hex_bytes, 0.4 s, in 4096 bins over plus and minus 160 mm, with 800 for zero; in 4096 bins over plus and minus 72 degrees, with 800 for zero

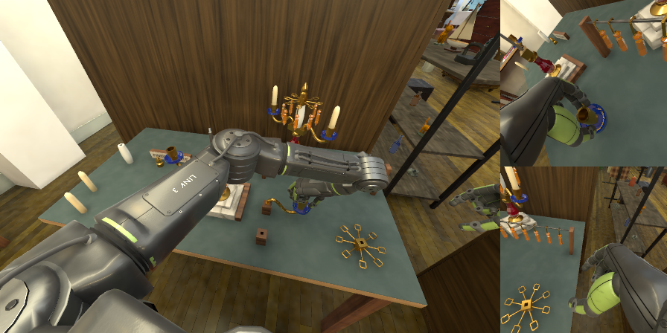R 476 367 248, -46 87 21, 41 0 91, 34, tips 15 13 124, 16 80 126, 6 43 74, -10 40 66, -21 39 59. L 168 481 372, -6 100 2, 83 6 -56, 32, tips 15 -23 124, 24 -70 126, 7 -70 126, -10 -40 66, -21 -40 59. Base. Head 24 42. Camera 569, 0 67 74, 100 0 0

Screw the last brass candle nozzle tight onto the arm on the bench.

800800800800800800A588008008008008008008008008008008008008008008007FD8028008027FF806AF18007E17FF80682F801800826800800800800800800800800800800800800
